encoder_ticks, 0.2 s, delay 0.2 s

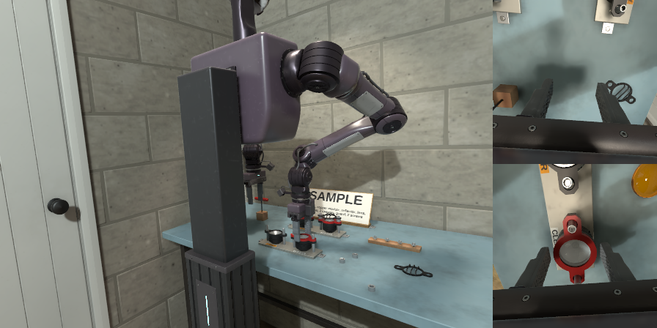R joints 66 18 -119 110 -62 -34 89, 239 -48 64, 0 0 -100, 100 1 0, 65. L joints 87 56 -124 127 -60 -22 66, 298 212 147, 0 -1 -100, -100 -1 0, 55. Torso joints 884. Base. Camera -600 -560 439, 74 67 -11, 66 -75 -7
2801,2256,692,3302,1345,1665,3059,65,3036,2686,641,3495,1361,1792,2799,55,884,0,0,2048

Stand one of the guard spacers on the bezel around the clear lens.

2819,2268,707,3339,1313,1672,3088,65,3036,2686,641,3495,1361,1792,2800,55,884,0,0,2048
